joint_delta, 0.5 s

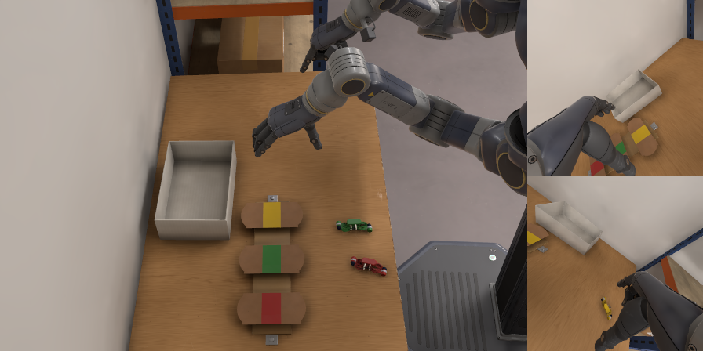R joints 65 52 -64 123 42 -98 31, 439 -250 930, 0 0 -100, 100 0 0, 72, tips 15 -12 123, 15 106 124, 6 43 74, -10 40 66, -22 39 60. L joints -59 64 47 101 -51 -98 -16, 510 59 993, 0 0 -100, -100 0 0, 96, tips 15 12 123, 21 -106 124, 4 -106 125, -13 -107 122, -28 -104 102. Torso joints 515. Base. Camera 428 987 1993, 10 -64 -76, -99 -9 -5

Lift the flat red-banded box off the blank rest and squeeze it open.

R511497502508504499495499t500500500i500500500m500500500r500500500l500500500 L492499495507494496502500 B582563445
